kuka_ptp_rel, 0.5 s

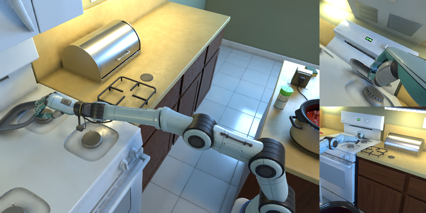R joints -97 27 47 30 132 24 -134, 35 1008 66, -34 75 -57, -24 52 82, 0, tips 19 47 146, 25 61 148, 5 60 148, -14 59 144, -33 60 130. Camera -447 221 838, 68 32 -66, 47 -88 6

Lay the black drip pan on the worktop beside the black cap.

PTP_REL {A1 0.55, A2 -5.67, A3 3.48, A4 1.32, A5 3.67, A6 2.38, A7 -2.96}
SET_thumb({thumb_x -0.2, thumb_y -0.1, thumb_z 1.2})
SET_index({index_x -0.1, index_y -1.2, index_z -0.2})
SET_ring({ring_x 0.2, ring_y 1.0, ring_z -0.4})
SET_little({little_x 0.9, little_y -1.1, little_z 0.1})
